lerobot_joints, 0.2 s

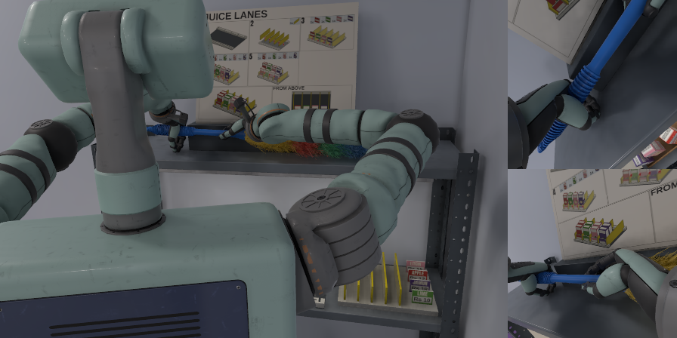R joints 91 68 -77 101 50 -36 144, 611 -120 430, 42 81 -42, 91 -40 13, 2, tips 12 30 104, 18 49 106, 4 39 102. L joints 104 20 -68 39 95 -79 41, 667 10 386, 14 13 -98, -92 38 -8, 0, tips 13 -37 100, 18 -46 102, 4 -51 103. Torso joints 387. Base. Camera -430 -94 648, 95 -9 -29, -11 -99 -4
{"right_j1.pos": 90.8, "right_j2.pos": 67.7, "right_j3.pos": -77.5, "right_j4.pos": 101.5, "right_j5.pos": 49.8, "right_j6.pos": -35.6, "right_j7.pos": 143.7, "right_grip.pos": 2, "right_thumb_x.pos": 12.5, "right_thumb_y.pos": 29.5, "right_thumb_z.pos": 104.0, "right_index_x.pos": 17.9, "right_index_y.pos": 49.3, "right_index_z.pos": 106.0, "right_middle_x.pos": 4.2, "right_middle_y.pos": 38.8, "right_middle_z.pos": 102.4, "left_j1.pos": 103.7, "left_j2.pos": 20.3, "left_j3.pos": -68.2, "left_j4.pos": 39.4, "left_j5.pos": 94.5, "left_j6.pos": -78.7, "left_j7.pos": 40.7, "left_grip.pos": 0, "left_thumb_x.pos": 13.4, "left_thumb_y.pos": -37.2, "left_thumb_z.pos": 99.7, "left_index_x.pos": 17.7, "left_index_y.pos": -46.5, "left_index_z.pos": 102.2, "left_middle_x.pos": 3.6, "left_middle_y.pos": -50.9, "left_middle_z.pos": 102.9, "t1.pos": 387.3, "forward.pos": 0.0, "left.pos": 0.0, "turn_left.pos": 0.0}

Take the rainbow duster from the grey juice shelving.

{"right_j1.pos": 90.0, "right_j2.pos": 67.7, "right_j3.pos": -76.6, "right_j4.pos": 101.5, "right_j5.pos": 48.6, "right_j6.pos": -34.8, "right_j7.pos": 144.6, "right_grip.pos": 0, "right_thumb_x.pos": 22.2, "right_thumb_y.pos": 47.7, "right_thumb_z.pos": 96.9, "right_index_x.pos": 16.8, "right_index_y.pos": 32.5, "right_index_z.pos": 98.8, "right_middle_x.pos": 4.2, "right_middle_y.pos": 36.3, "right_middle_z.pos": 100.7, "left_j1.pos": 103.7, "left_j2.pos": 20.0, "left_j3.pos": -68.5, "left_j4.pos": 39.3, "left_j5.pos": 94.3, "left_j6.pos": -78.8, "left_j7.pos": 40.9, "left_grip.pos": 0, "left_thumb_x.pos": 14.1, "left_thumb_y.pos": -40.3, "left_thumb_z.pos": 98.9, "left_index_x.pos": 17.6, "left_index_y.pos": -46.1, "left_index_z.pos": 102.1, "left_middle_x.pos": 3.6, "left_middle_y.pos": -51.2, "left_middle_z.pos": 103.1, "t1.pos": 387.3, "forward.pos": 0.1, "left.pos": 0.0, "turn_left.pos": 0.0}
